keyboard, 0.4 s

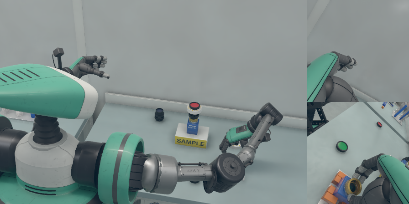R 307 1045 1167, 0 100 -1, -99 1 17, 27, tips 15 26 125, 23 69 125, 6 67 125, -10 42 58, -22 41 53. L -161 752 1302, 96 20 17, 17 1 -98, 96, tips 15 12 123, 21 -106 124, 4 -106 125, -13 -107 122, -28 -104 102. Base. Camera 1126, 1 57 82, 100 -1 0

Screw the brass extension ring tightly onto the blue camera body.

R> e22 x15
